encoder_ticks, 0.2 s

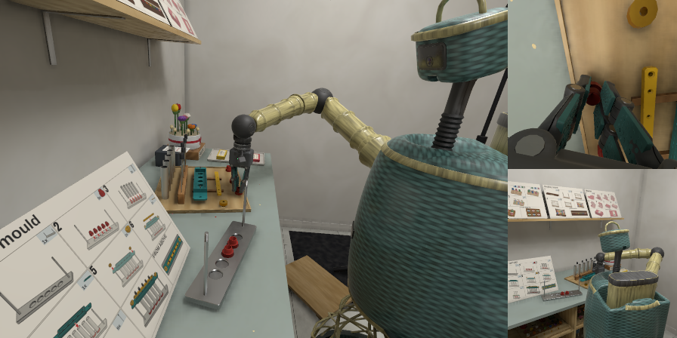R joints 121 47 66 121 107 79 -28, 616 -155 44, 1 1 -100, 100 9 1, 17. Torso joints 407. Base. Camera 282 745 474, 28 -89 -35, -94 -33 8
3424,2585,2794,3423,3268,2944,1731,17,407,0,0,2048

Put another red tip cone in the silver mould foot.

3441,2585,2804,3416,3289,2960,1724,10,407,0,0,2048
